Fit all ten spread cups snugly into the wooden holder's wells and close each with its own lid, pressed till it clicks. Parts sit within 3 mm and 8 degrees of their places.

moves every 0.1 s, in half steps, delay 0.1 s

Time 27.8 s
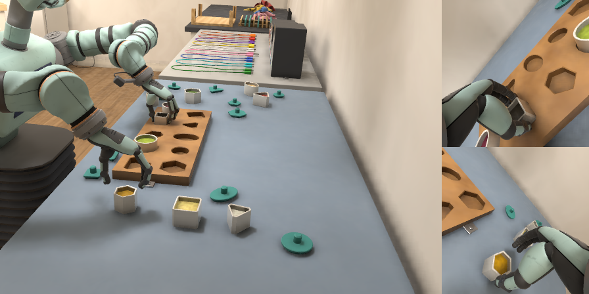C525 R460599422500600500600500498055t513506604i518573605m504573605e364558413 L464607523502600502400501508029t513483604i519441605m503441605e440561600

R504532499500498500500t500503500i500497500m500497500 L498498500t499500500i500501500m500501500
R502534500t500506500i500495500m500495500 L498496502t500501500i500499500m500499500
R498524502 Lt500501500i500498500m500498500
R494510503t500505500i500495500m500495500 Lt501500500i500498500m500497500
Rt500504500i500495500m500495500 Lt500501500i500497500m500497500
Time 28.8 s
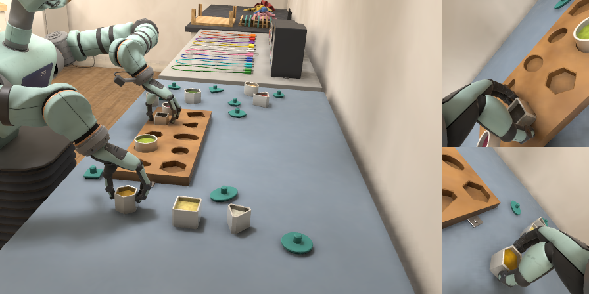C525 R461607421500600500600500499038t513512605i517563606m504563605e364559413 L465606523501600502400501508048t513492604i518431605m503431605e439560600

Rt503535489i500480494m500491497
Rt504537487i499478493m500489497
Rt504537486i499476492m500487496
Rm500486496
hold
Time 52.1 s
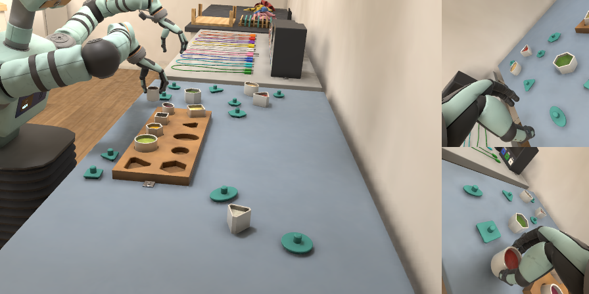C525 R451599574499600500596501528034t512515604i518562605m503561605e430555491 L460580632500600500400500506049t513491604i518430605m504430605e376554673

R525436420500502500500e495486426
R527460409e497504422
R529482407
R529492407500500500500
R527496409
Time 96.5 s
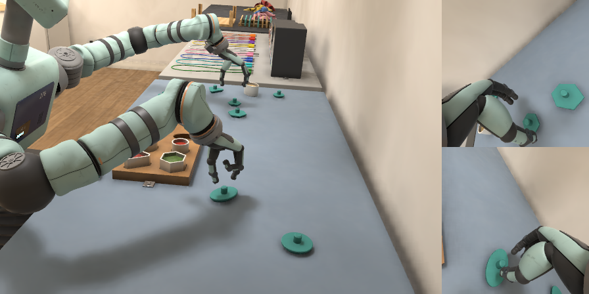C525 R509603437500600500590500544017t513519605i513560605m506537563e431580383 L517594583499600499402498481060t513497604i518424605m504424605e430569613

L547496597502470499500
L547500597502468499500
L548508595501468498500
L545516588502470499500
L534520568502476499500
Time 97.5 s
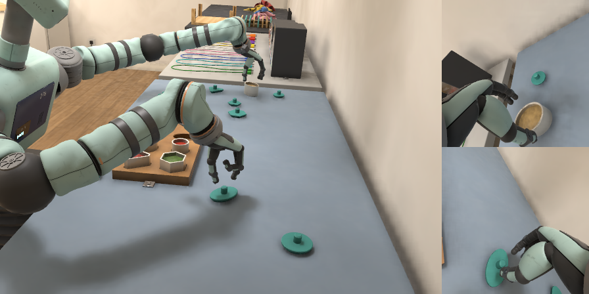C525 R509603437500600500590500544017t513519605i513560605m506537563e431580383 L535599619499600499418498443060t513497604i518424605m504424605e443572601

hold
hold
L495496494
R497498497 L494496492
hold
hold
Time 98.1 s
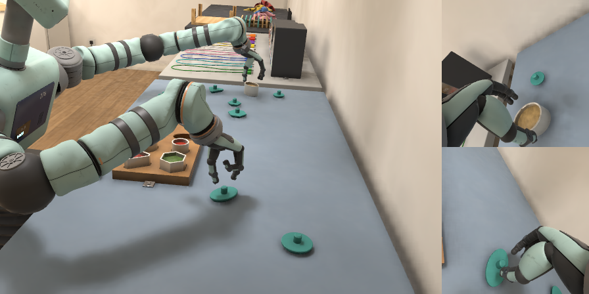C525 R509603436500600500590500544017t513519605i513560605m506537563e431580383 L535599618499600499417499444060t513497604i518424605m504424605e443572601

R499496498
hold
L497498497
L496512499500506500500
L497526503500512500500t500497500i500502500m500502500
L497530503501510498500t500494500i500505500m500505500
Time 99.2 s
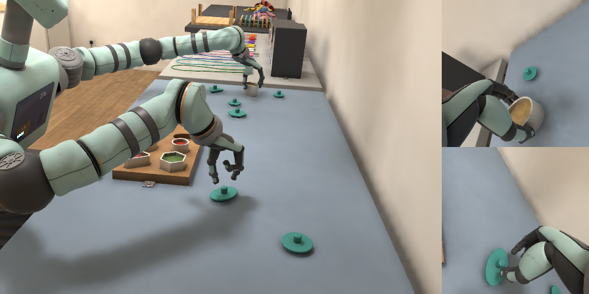C525 R509603436500600500590500544017t513519605i513560605m506537563e431580383 L535607619500600500414499449047t513491604i518431605m504431605e441576603

Lt500496500i500505500m500505500
Li500502500m500501500
Lt501485498i500508499m500504499
Lt502474494i499515497m500507498
Lt502470492i499519496m500509498
Lt502470491i499521495m500512497
hold
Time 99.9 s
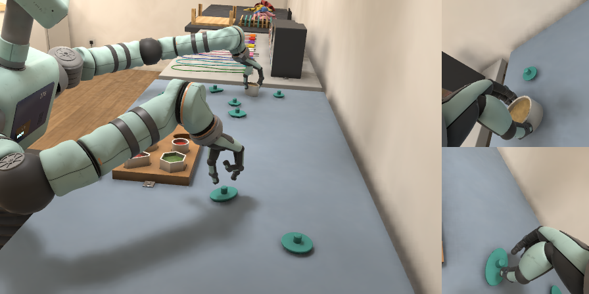C525 R509603436500600500590500544017t513519605i513560605m506537563e431580383 L535607619500600499414499449038t513486604i518435605m503435605e441576603

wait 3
L496496499
hold
hold
L495480496500502500500
L491462489500506500500
L484442470500518500500
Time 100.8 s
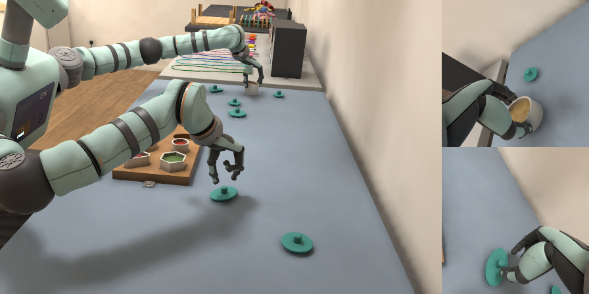C525 R509603436500600500590500544017t513519605i513560605m506537563e431580383 L535605619499600499413499450038t513486604i517436605m503435605e441575603

L476428452500528500500
L470428439500534500500
L466436430500536500500e485480510
L467458428498536499500e484486512
L467478428498538499500e488496511
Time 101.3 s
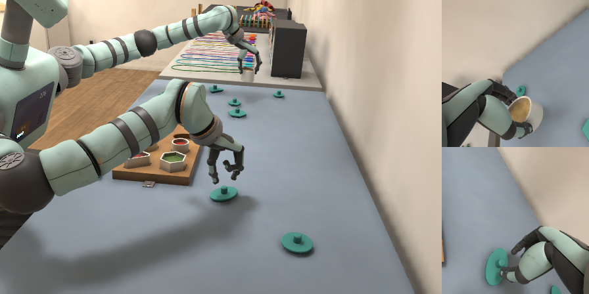C525 R509603436500600500590500544017t513519605i513560605m506537563e431579383 L528588604500600500403500476038t513486604i517436605m503435605e437570607

L467492428499538502500e489504509
R498496499 L467494428500538500500
L465496425498538499500
L465496425498538501500
L467496428499538502500
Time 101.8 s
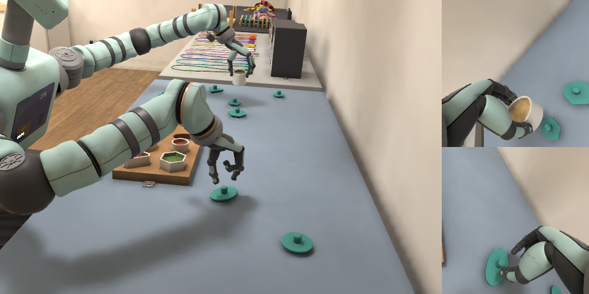C525 R509603436500600500590500544017t513519605i513560605m506537563e431580383 L520587584500600500401500511038t513486604i517436605m503435605e432569611

L467496428500538500500
L467496426498538499500
L467496426498538501500
L467496428499538502500
L467496428500538500500
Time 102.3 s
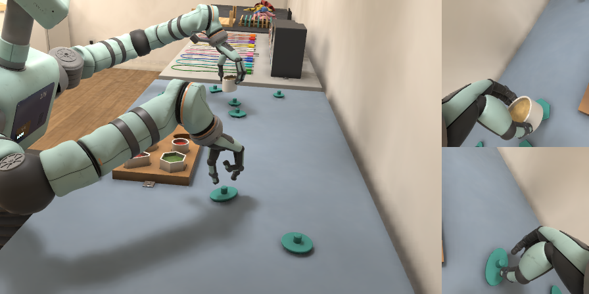C525 R509603436500600500590500544017t513519605i513560605m506537563e431580383 L511587563499600501413499548038t513486604i517436605m503435605e433571611

L467496426498538499500
L467496428498538499500
L467496428500536500500
L467496428499536502500
L467496428499538502500
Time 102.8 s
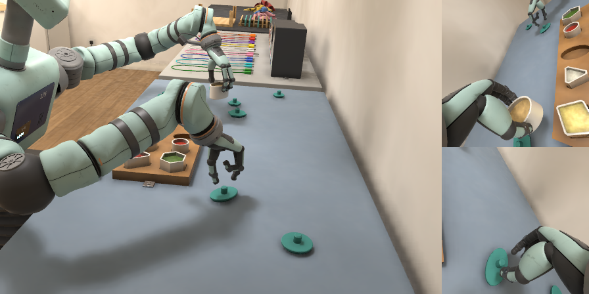C525 R509603436500600500590500544017t513519605i513560605m506537563e431580383 L503587545500600501432499573038t513486604i517436605m503435605e437573607

L469496429498538499500
L468496430498536499500
L466496430500536500500
L467496428500536500500
L467496428500538500500
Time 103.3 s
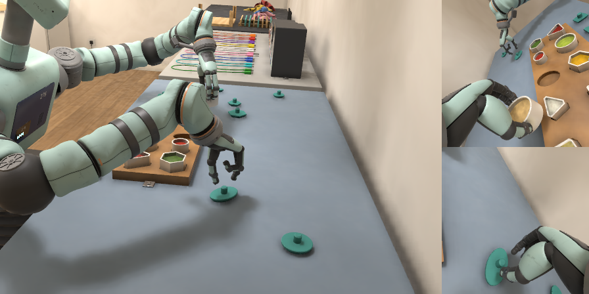C525 R509603436500600500590500544017t513519605i513560605m506537563e431580383 L494587523500600501465499594038t513486604i517436605m503435605e447575597

L468498430500538500500
L468498430498536499500
L468504430498536501500
L469514435499536502500t501470491
L476534452500528500500
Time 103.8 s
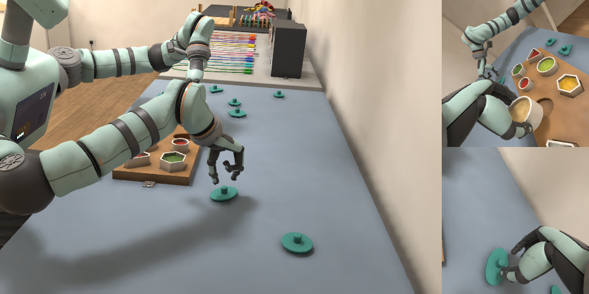C525 R509603436500600500590500544017t513519605i513560605m506537563e431580383 L485589504500600501500499600038t513486604i517436605m503435605e455578583

L482546468498520499500
L490542485498510499500
L497528497
L498512501500500500500
hold
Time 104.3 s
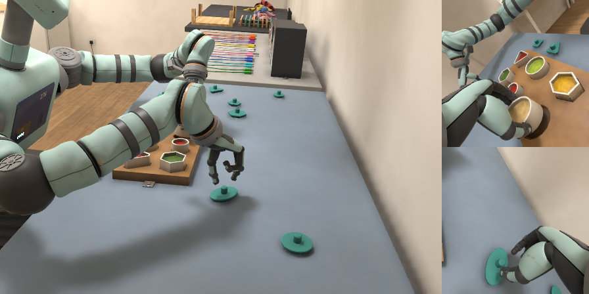C525 R509603436500600500590500544017t513519605i513560605m506537563e431580383 L483599499500600500510500600038t512486604i517436605m503435605e456584580

hold
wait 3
L499496504
hold
L499496504
hold
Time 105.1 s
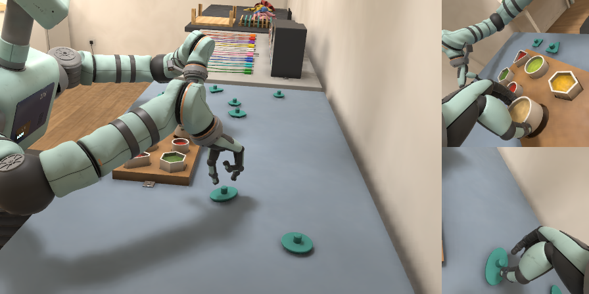C525 R509603436500600500590500544017t513519605i513560605m506537563e431580383 L483599500500600500510500600038t512486604i517436605m503435605e456585581

hold
hold
L495498503t504470491
L492500506502498501500
L493502504
L496504501
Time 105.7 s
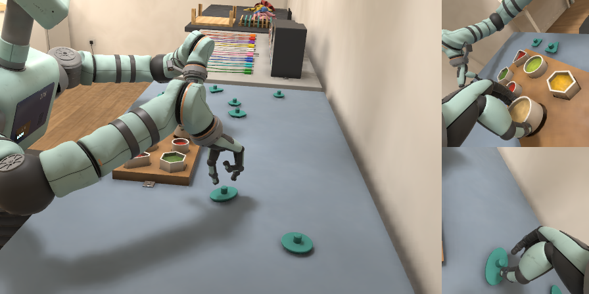C525 R509603436500600500590500544017t513519605i513560605m506537563e431580383 L483600501499600501509499600038t512486605i517436605m503435605e456585582

L498506499
L498508501
L498508501
L498506501
L498508501
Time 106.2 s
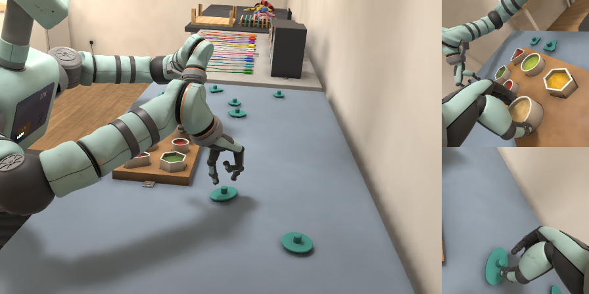C525 R509603436500600500590500544017t513519605i513560605m506537563e431580383 L483602501499600501509499600037t513486605i517436605m503435605e455586582

L498512499
L499514502
L499516502
L498518501
L498518501
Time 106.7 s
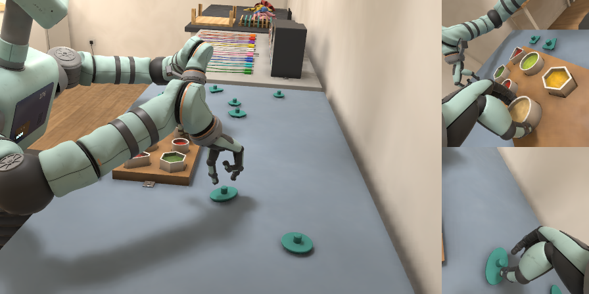C525 R509603436500600500590500544017t513519605i513560605m506537563e431580383 L483604500500600501509499600037t513486605i517436605m503435605e455587582

L499518502
L499518502
L498520501
L499522502
L499520502
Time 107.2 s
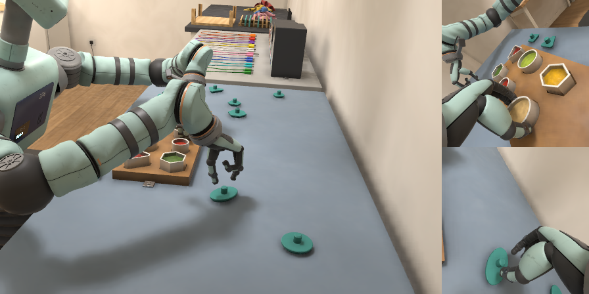C525 R509603436500600500590500544017t513519605i513560605m506537563e431580383 L483606500500600501509499600037t513486604i517436605m503436605e455589582

hold
hold
R503512503 L499506502t501484497i500510498m500505499
R505526506t500504500i500497500 L499498502t499500500i500500501m500501500
R503526505t500506500i500495500 L499496502t500501500i500499500m500499500
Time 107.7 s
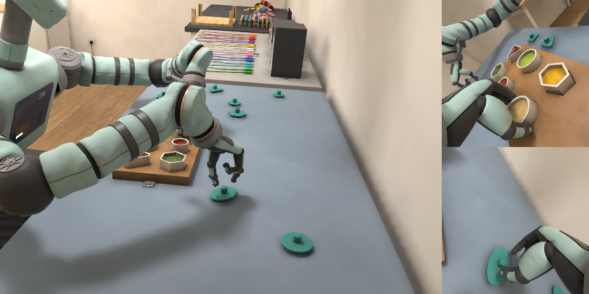C525 R510607436500600500590500544016t513520605i513559605m506537563e432582384 L483606500499600501509499600039t513487605i518436605m503435605e455589582

R497520503t500506500i500495500 L499494504501500498500t500501500i500499500m500498500
R495508503t500505500i500495500 L497472503t500501500i500498500m500498500
R496500501t500505500i500495500 L498448501t500502500i500498500m500498500
Rt500505500i500495500 L498436501t500508500i500492500m500492500
Rt500505500i501494500 L498440501
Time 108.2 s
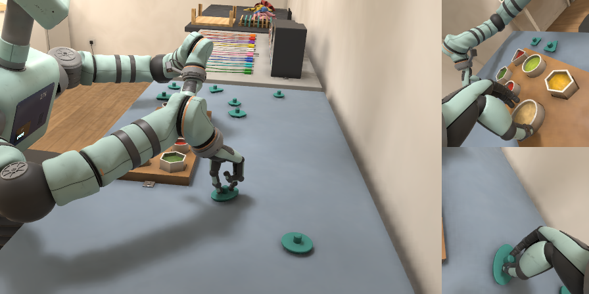C525 R509610437500600500590500544005t513527605i513552606m506537563e431583383 L483599501500600501509499600044t513489605i518432606m503432605e456585582

Rt500502499i500498499 L498464499t500505500i500495500m501496500
Rt500505498i501494498m500500498
Rm500500497 L498496501
Rt500507498
Rm500500497 L498498501
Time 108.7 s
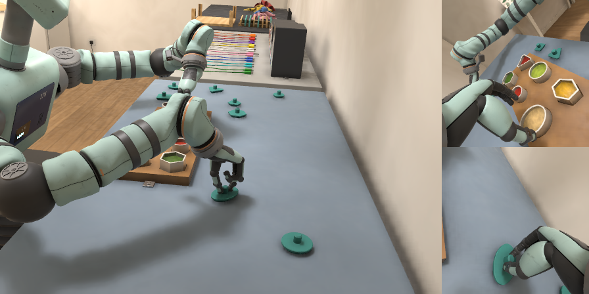C525 R510610437500600500590500544003t513528604i513551605m506537560e431583383 L483593501500600501509499600057t513496605i518426606m504426605e456579581

hold
hold
Rt501506499i501494499m500500498 L498500499
hold
hold
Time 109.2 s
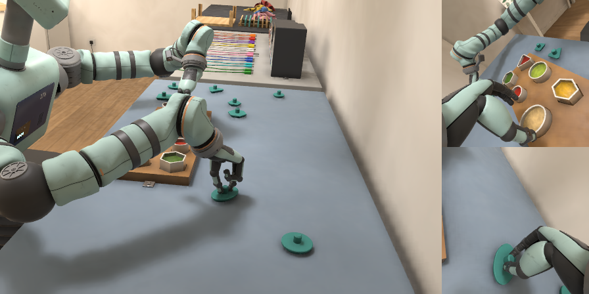C525 R509610437500600500590500544003t513528605i513551606m506537557e431583383 L483593500500600501509499600057t513496605i518426606m504426605e456580581

hold
R497498503
hold
Lt500503500i499496500m500509498
Lt500509500i497490500m500528484
Lt500513499i496487499m501534469
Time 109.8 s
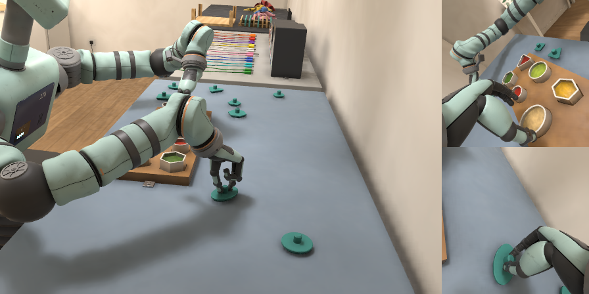C525 R509610437500600500590500544003t513528605i513551606m506537557e431583383 L483593500500600501509499600057t513497605i517424606m504432604e456580581

Lt500512499i496490498m502526466
Lm501511476
hold
Lm500501494
Lm500500496
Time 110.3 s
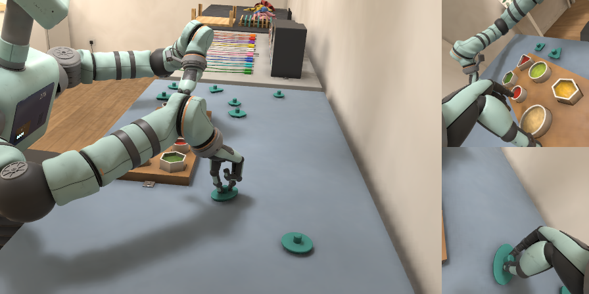C525 R509610437500600500590500544003t513528605i513551606m506537557e431583383 L483593500500600501509499600060t513510603i513412604m505464566e456580581

hold
Lm500500498
hold
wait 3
R498482499 L503484518500492500500t500493501i500506501
R497464503 L512472537500484500500t500487501i500512501
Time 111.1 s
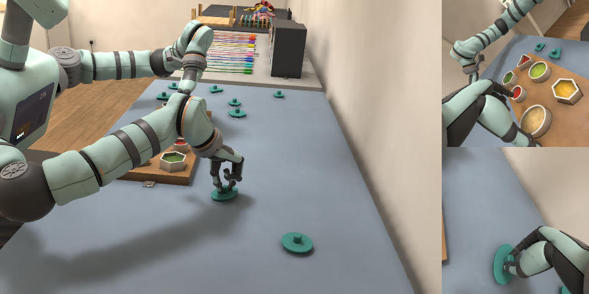C525 R509609437500600500590500544003t513528605i513551606m506537557e431583383 L483593501500600501508499600060t513510603i513412604m505464562e456580581

R491442518500506500500 L522472560500478500500t500484501i500515501
R484430535500514500500 L531480582500472500500t500486500i500513500
R475432559500522500500 L536488593498468499500t500486500i500513500
R466444582500528500500 L537494596500466500500t500486500i500512500
R463466591500530500500 L537498596500466500500t500497500i500502500
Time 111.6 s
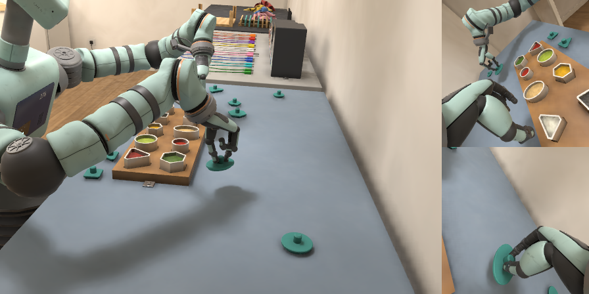C525 R505594447500600500595500532003t513528605i513551606m506537557e434574387 L491588521500600500483500598028t513489604i513433605m505464562e450576593

R461486593500530500500 L537498594501468498500t500496500i500503500m500500498
R461494593500532500500 L538498592501468498500t500499500i500504500m501500500
R461496593502532501500 L536498592500468500500t500497500m500500501
R461496593502530501500t502506498 L536496593502468501500t500499500i500501500m500500501
R459496590500530500500 L536496593502466499500t500496499i500504499m500500499
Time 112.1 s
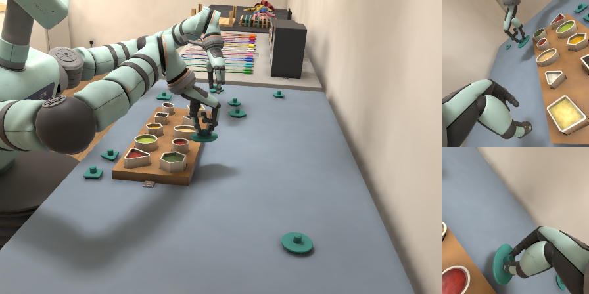C525 R494592475500600500600500501003t513528605i513551606m506537557e444560406 L503588550499600500451500587019t513484604i513439605m505464562e438574607

R459496590500532500500 L536498592501466498500t500499500i500501500m500499500
R462498589502532499500 L536502592501468498500t500499500i500502500
R464506581502530499500 L536518592500468500500t500497500i500504500m500500499
R470516568502526501500 L537534590502468501500t499500500i500501500m500500501
R480520542502516501500 L533548580502468499500t500496499i500504499m500500499
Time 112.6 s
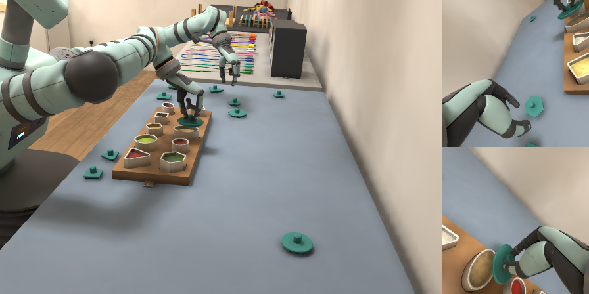C525 R486593497500600500597500475003t514529605i513551606m506537557e446550427 L513591573499600499428500570015t513481604i513442605m505463561e433574611

R489518516502508501500 L527554566501472498500t500500501i500498500m500500501
R496508501 L516542538502482499500
L506528514502492499500
L499512502t500501500
hold
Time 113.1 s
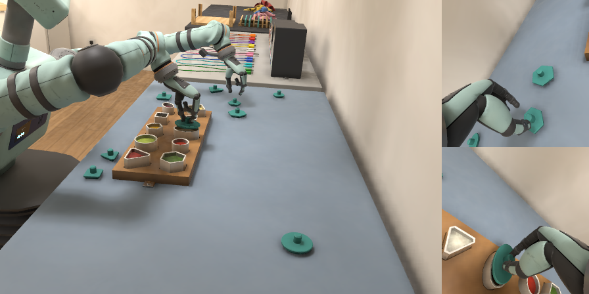C525 R484597501500600500595500469003t514529605i513551606m506537557e446549434 L518603586500600500417500556016t513481605i513441605m505463562e431578613

L496496499
hold
Rt500505499i501494498
hold
L497494495
R497498497 L497492495
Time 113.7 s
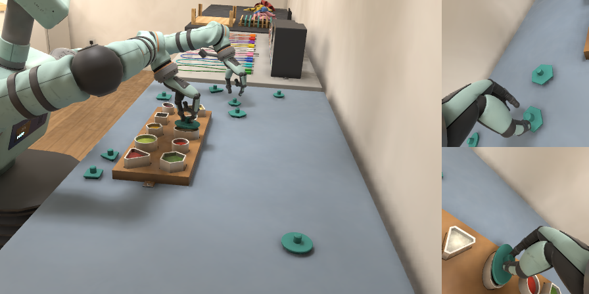C525 R484597501500600500595500469003t514528605i514550606m506537557e446549434 L518603586500600500417500556016t513481605i513441605m505463562e430578613

L497494495
R499496498 L499496498500498500500
R499496498
L496496499500500500500
R497496497498502499500
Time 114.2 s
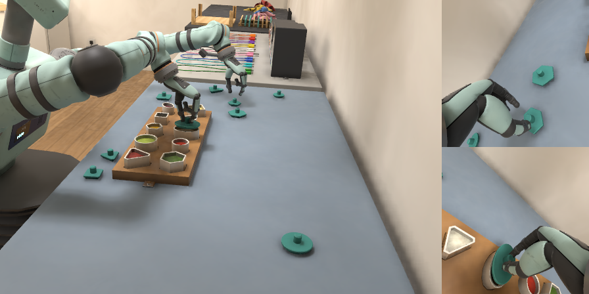C525 R484597500500600500595500469003t514528605i514550606m506537557e446549434 L518603586500600500417500555016t513481605i513441605m505463562e431578613

R495496494497504497500
R493498494495504496500
R495502494 L499496498
R497506497
R496508499
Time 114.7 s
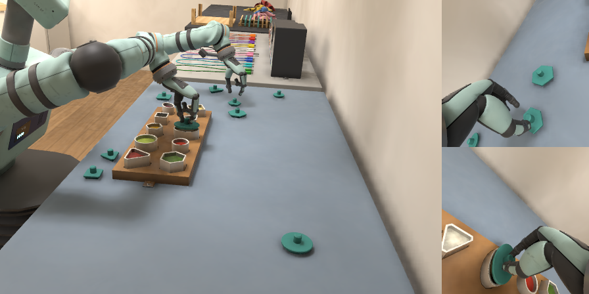C525 R484597500501600498594498467003t514528605i514550606m506537557e446548435 L518603586500600500417500556016t513481605i513441605m505463562e431578613

R496506499
R496506499
R497506497
R499508498
R499512498
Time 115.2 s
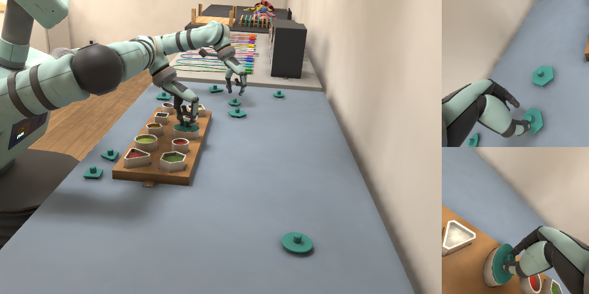C525 R483599500501600498594498467003t514528605i514550606m506537557e446549435 L518603586500600500417500556016t513481605i513441605m505463562e431578613

R499516498
R499518498
R499522498t499506498
R501524496e510526503
R501498496e501502502
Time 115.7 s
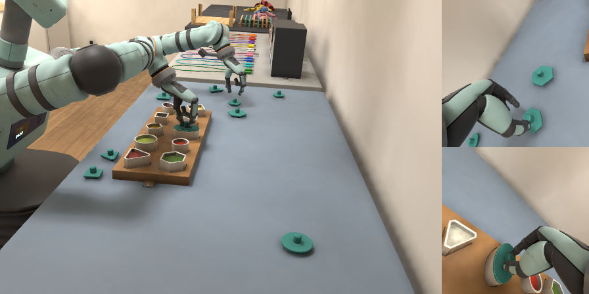C525 R483600500502600498594498467002t514529604i513551606m506537557e446550435 L518603586500600500417500556016t513481605i513441605m505463562e431578613

hold
L499496498
hold
hold
hold
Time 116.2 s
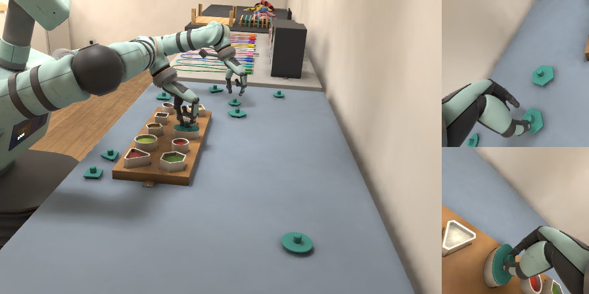C525 R484600500501600498594498467003t513528605i514550605m506537557e446549435 L518603586500600500417500556016t513481605i513441605m505463562e431579613

Rt500504499i500498499 L498512499
Rt500501500i500499500 L498526501t500496500i500501500
Rt500499500i500501500 L498528499t500494500i500504500
Rt500498500i500501500 L498522499
Rt500497500i500502500 L499510498t500495500i500504500
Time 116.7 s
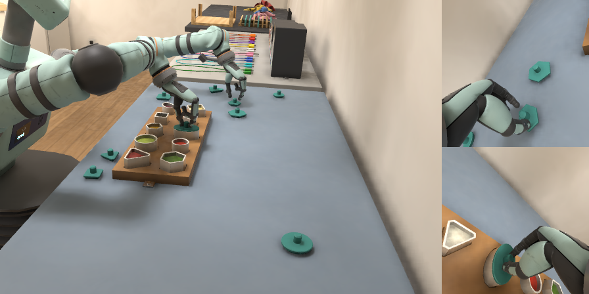C525 R484600500501600498594498467004t514527605i513551606m506537557e446549435 L518608586500600500417500556013t513478605i513442605m505463562e430580614

Rt500496500i500503500 Lt500496500i500504500
Rt499491500i499508500m500500502 Lt500495500i500504500
Rt499490500 L496496499t500495500i500504500
Rt499490500m500501503 Lt500495500i500504500
Rt499492500m500500502 Lt500499499i500501499
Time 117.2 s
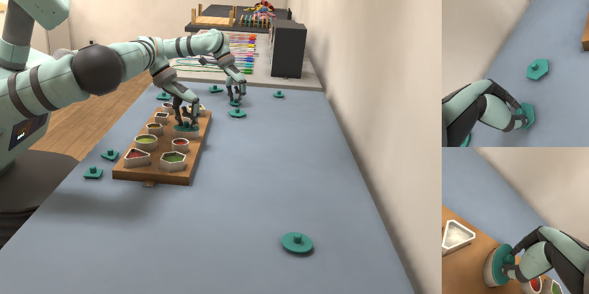C525 R484600499501600498594498467013t513521604i513557606m506537558e446549435 L518610586500600500417500556004t513472605i513447605m505463562e430581614

Lt500496498i500505498m500500498
Rm499500502 Lm500500497
Lt500495498i501505499
Rt500499500 Lt500495499m500500497
R497488497t500500501m500500501 L497488497m500500497
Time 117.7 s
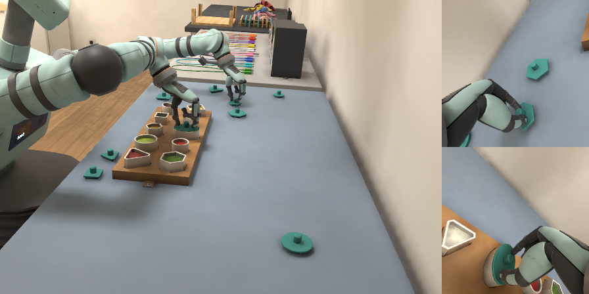C525 R484600500501600498594498467020t512515604i513559606m505537561e446549435 L518610586500600500417500556003t513471604i513448605m505463560e430581614

R495474496500498500500t500502500i500497499 L496474493
R488464490500490500500t501505500i501495499m500500498 L483454479
R479460479500478500500t500504500i500501500m500500501 L467436455
R471466471500468500500m500500501 L456430435
R466484465499464502500 L447436422
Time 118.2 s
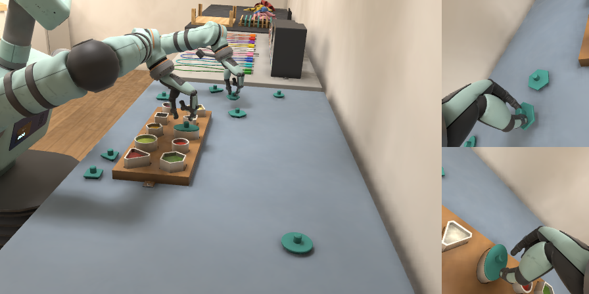C525 R481592497502600498598498478016t513519604i513558605m505537561e444546427 L514599579500600500417500555002t513471604i513448605m505463557e428575615

R466496465499464502500i500501500 L445456418
R466498465501464502500 L445478418
R464498465499464502500 L443492417
R464498465499464502500e492540440 L443496415498502501500
R464496467501464502500 L443496415
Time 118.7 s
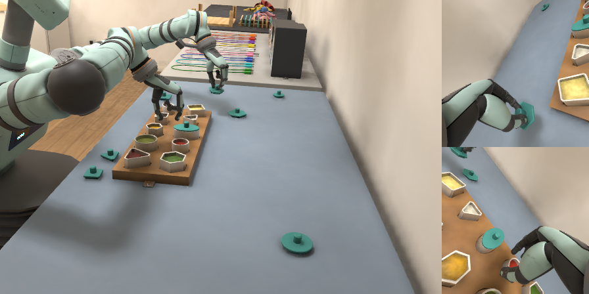C525 R472592488501600498599499513017t513519605i513560605m505537562e443554409 L499592557500600500417500555002t513471604i513448605m505463557e427570615

R464498465499464502500 L441498414499502502500
R464500465499462502500 L443500415
R464498465501462502500 L445498416500502500500
R464498465501464502500 L445496417
R464496465500464500500 L443496417
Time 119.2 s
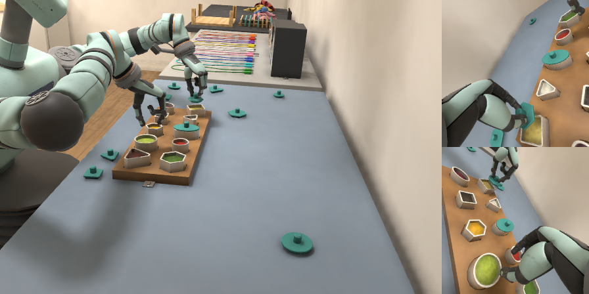C525 R462592478501600499588500547017t513519605i513560605m505537562e436563393 L484592534500600501418500557002t513471604i513448605m505463557e434569610

R464496465500464500500 L443496417
R464498465499464502500 L443496417
R464498467499464502500e470532460 L443502417498502501500
R464498467499462502500e469534462 L444512419
R464498467499462502500e467530463 L453516432
